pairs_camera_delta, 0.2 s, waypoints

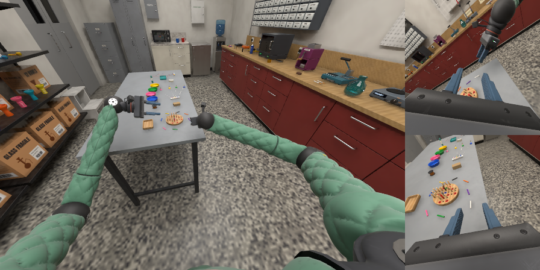R -37 -98 866, -26 -13 96, 96 -16 24, 45. L -249 -147 759, 92 2 40, -1 100 -3, 44. Camera 584, 0 -76 -65

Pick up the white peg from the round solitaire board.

R: position x=-22 y=+5 z=+24 rotation rx=-2.1 ry=+2.9 rz=+0.5 grip=-6 | L: position x=+9 y=-12 z=+21 rotation rx=+2.4 ry=+0.2 rz=+2.8 grip=-7
